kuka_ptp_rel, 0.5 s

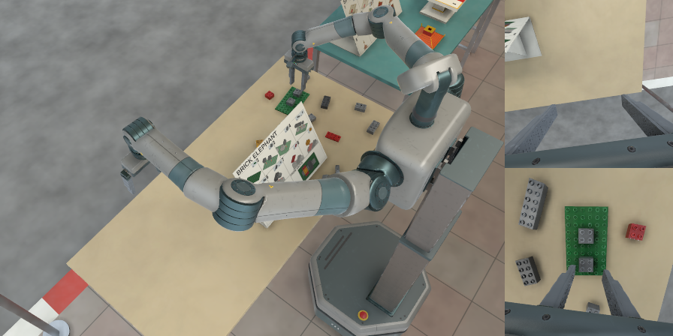R joints 81 38 -105 73 -91 68 -52, 696 -320 64, 0 0 -100, 100 -2 0, 54. L joints -35 127 29 77 120 -74 6, 645 567 456, 21 0 -98, 0 100 0, 128. Torso joints 797. Base. Camera -126 924 1658, 37 -40 -84, -78 -63 -4

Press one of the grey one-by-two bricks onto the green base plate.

R: PTP_REL {A1 -2.48, A2 1.47, A3 2.08, A4 -11.71, A5 2.87, A6 -0.48, A7 -4.25}
